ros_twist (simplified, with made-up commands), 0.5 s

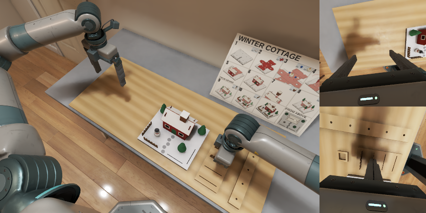R 516 -44 40, 0 0 -100, -99 -16 0, 1. L 457 488 177, 0 0 -100, 15 -99 0, 128. Base. Camera 212 -34 759, 39 38 -84, 67 -74 -2

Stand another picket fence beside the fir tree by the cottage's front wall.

right_twist: {linear: {x: -0.039, y: 0.046, z: 0.123}, angular: {x: 0.00, y: 0.00, z: 0.00}}
right_gripper: {position: 0.000}
left_twist: {linear: {x: 0.000, y: 0.000, z: 0.000}, angular: {x: 0.00, y: 0.00, z: 0.00}}
left_gripper: {position: 0.128}
cmd_vel: {linear: {x: 0.000, y: 0.000}, angular: {z: 0.000}}
